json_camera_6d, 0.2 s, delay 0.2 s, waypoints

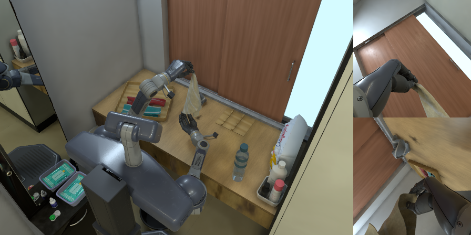R 60 -33 1771, -32 -95 -1, -21 6 98, 13, tips 15 32 125, 21 60 126, 4 62 125, -13 60 121, -28 61 110. L 71 -222 1495, 68 -4 73, -38 83 40, 0, tips 10 -46 123, 22 -46 124, 3 -53 128, -13 -47 122, -27 -49 110. Base. Camera 2235, -1 -70 -72
{"right": {"position": [0.060, -0.033, 1.771], "rotation": [0.924, -0.318, 0.212, -0.205, 0.055, 0.977], "gripper": 0.013, "thumb": [0.015, 0.032, 0.125], "index": [0.021, 0.060, 0.126], "middle": [0.004, 0.062, 0.125], "ring": [-0.013, 0.060, 0.121], "little": [-0.028, 0.061, 0.110]}, "left": {"position": [0.071, -0.222, 1.495], "rotation": [0.620, 0.556, -0.553, -0.384, 0.830, 0.404], "gripper": 0.000, "thumb": [0.010, -0.046, 0.123], "index": [0.022, -0.046, 0.124], "middle": [0.003, -0.053, 0.128], "ring": [-0.013, -0.047, 0.122], "little": [-0.027, -0.049, 0.110]}, "base": [0.000, 0.000, 0.000]}

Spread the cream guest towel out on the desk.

{"right": {"position": [0.060, -0.033, 1.771], "rotation": [0.923, -0.321, 0.211, -0.203, 0.058, 0.977], "gripper": 0.000, "thumb": [0.015, 0.040, 0.125], "index": [0.021, 0.051, 0.126], "middle": [0.004, 0.054, 0.125], "ring": [-0.013, 0.052, 0.122], "little": [-0.027, 0.051, 0.110]}, "left": {"position": [0.071, -0.222, 1.495], "rotation": [0.623, 0.554, -0.553, -0.383, 0.832, 0.402], "gripper": 0.000, "thumb": [0.018, -0.069, 0.112], "index": [0.019, -0.034, 0.119], "middle": [0.005, -0.041, 0.121], "ring": [-0.013, -0.047, 0.122], "little": [-0.027, -0.050, 0.110]}, "base": [0.000, 0.000, -0.001]}
